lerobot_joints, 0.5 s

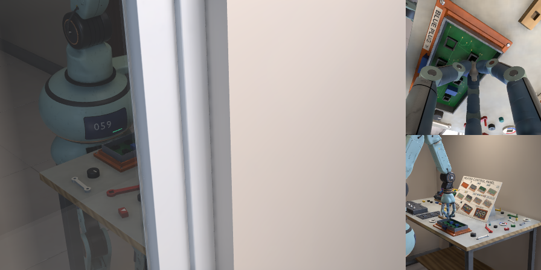R joints -12 13 135 -3 23 2, 305 75 72, 0 1 -100, 97 23 0, 8, tips 0 -12 146, 11 6 146, -10 6 147. Torso joints 251. Base. Camera 1956 -633 905, -80 41 -44, 47 88 -4
{"j1.pos": -12.4, "j2.pos": 13.0, "j3.pos": 135.5, "j4.pos": -3.3, "j5.pos": 22.5, "j6.pos": 2.1, "grip.pos": 6, "thumb_x.pos": 0.0, "thumb_y.pos": -11.8, "thumb_z.pos": 146.3, "index_x.pos": 10.7, "index_y.pos": 6.5, "index_z.pos": 146.2, "middle_x.pos": -10.0, "middle_y.pos": 5.8, "middle_z.pos": 146.6, "t1.pos": 250.6, "forward.pos": 0.0, "left.pos": 0.0, "turn_left.pos": 0.0}

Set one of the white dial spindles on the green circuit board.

{"j1.pos": -12.4, "j2.pos": 14.3, "j3.pos": 135.5, "j4.pos": -4.3, "j5.pos": 21.2, "j6.pos": 3.2, "grip.pos": 0, "thumb_x.pos": 0.0, "thumb_y.pos": -5.8, "thumb_z.pos": 143.4, "index_x.pos": 3.5, "index_y.pos": 2.2, "index_z.pos": 142.3, "middle_x.pos": -2.6, "middle_y.pos": 1.4, "middle_z.pos": 142.6, "t1.pos": 250.6, "forward.pos": 0.0, "left.pos": 0.0, "turn_left.pos": 0.0}
